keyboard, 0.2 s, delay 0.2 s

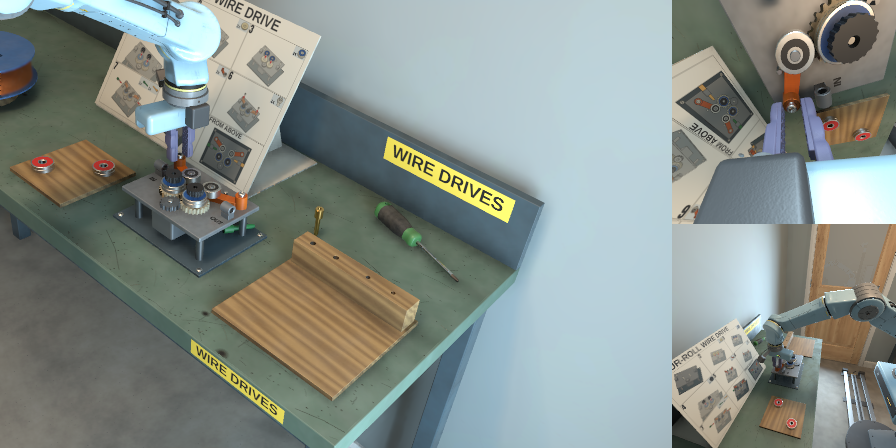R -159 619 1009, 0 100 -2, -72 -1 -69, 18. Base. Camera 707, 8 59 81, 99 -14 0

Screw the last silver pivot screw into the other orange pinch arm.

> a3 q25
